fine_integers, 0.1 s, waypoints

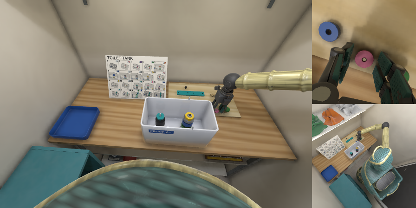R 747 -232 37, -1 0 -100, 27 -96 0, 49. Base. Camera 126 19 702, 63 17 -75, 26 -97 0
74735,-23172,3663,31091,4225,-128,4883,0,0,0

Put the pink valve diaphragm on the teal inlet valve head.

74653,-23221,3231,31089,4226,-85,4881,12,0,4
